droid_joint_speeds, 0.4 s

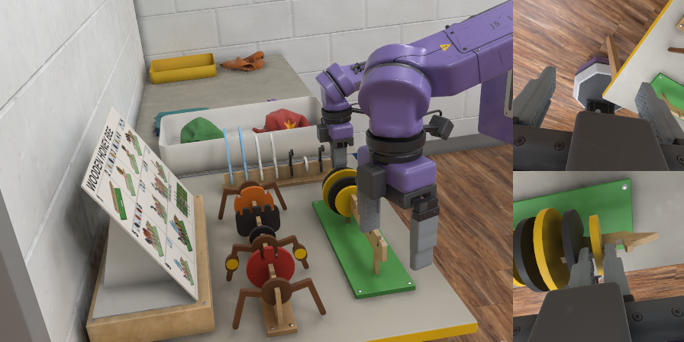R joints 149 112 27 133 -65 -123 91, 341 -374 124, -1 0 -100, -31 -95 0, 15. L joints 136 6 26 72 1 -84 48, 590 140 288, 0 0 -100, 0 -100 0, 94. Torso joints 714. Base. Camera 982 625 688, -36 -83 -42, -90 43 -10

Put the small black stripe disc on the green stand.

[0.05, -0.48, 0.28, -0.07, 0.57, -0.02, 0.20, 0.84, 0.00, 0.00, 0.00, 0.00, 0.00, 0.00, 0.00, 0.00, 0.000, 0.000, 0.000, 0.000]
